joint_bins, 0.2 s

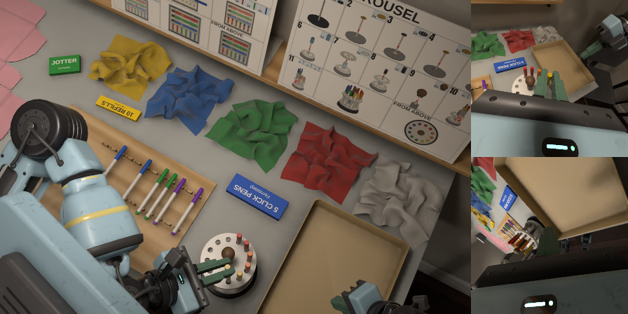R joints 122 31 -79 63 -66 89 -141, 625 -159 169, -10 51 -86, -11 -86 -50, 0. L joints 146 22 -97 132 50 -87 104, 481 14 251, 84 -18 -51, -20 -98 1, 10. Torso joints 353. Base. Camera 380 -150 1163, 25 33 -91, 80 -60 0

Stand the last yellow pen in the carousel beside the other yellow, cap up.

128 128 128 128 128 128 128 1 126 128 126 129 125 127 130 0 128 128 128 128
